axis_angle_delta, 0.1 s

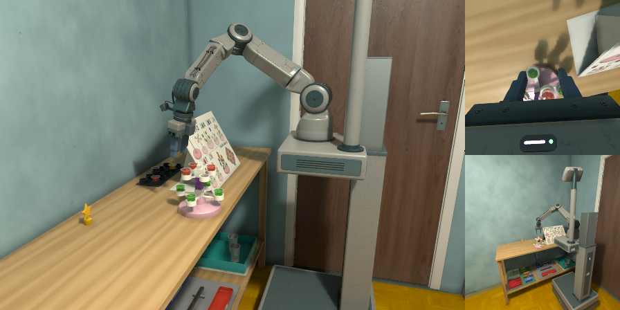R 508 305 195, 19 -3 -98, -17 -99 0, 52. Base. Camera -34 1408 525, 28 -92 -27, -96 -29 0

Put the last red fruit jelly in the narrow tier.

position: 5.8 -0.5 -0.8; rotation: -0.05 -0.19 -0.98 2.5
base: 0.0 0.0 0.0
